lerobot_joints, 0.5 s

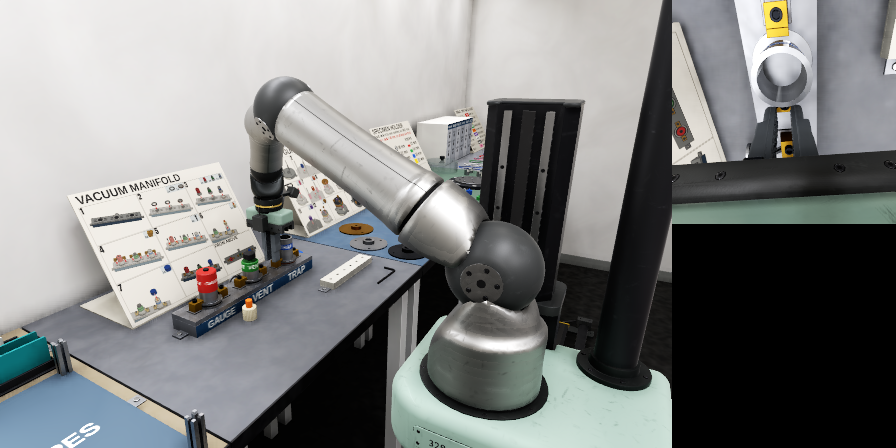R joints 91 58 -41 76 39 61 43, -214 -576 70, 0 0 -100, 0 100 0, 13. Torso joints 513. Base. Camera 582 109 494, -81 -50 -31, -53 85 -1
{"j1.pos": 90.5, "j2.pos": 57.8, "j3.pos": -41.1, "j4.pos": 75.6, "j5.pos": 39.1, "j6.pos": 61.0, "j7.pos": 43.2, "grip.pos": 11, "t1.pos": 513.4, "forward.pos": 0.0, "left.pos": 0.0, "turn_left.pos": 0.0}

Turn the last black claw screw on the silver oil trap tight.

{"j1.pos": 92.6, "j2.pos": 58.4, "j3.pos": -40.8, "j4.pos": 73.9, "j5.pos": 39.1, "j6.pos": 61.6, "j7.pos": 42.2, "grip.pos": 11, "t1.pos": 513.4, "forward.pos": 0.1, "left.pos": 0.0, "turn_left.pos": 0.0}
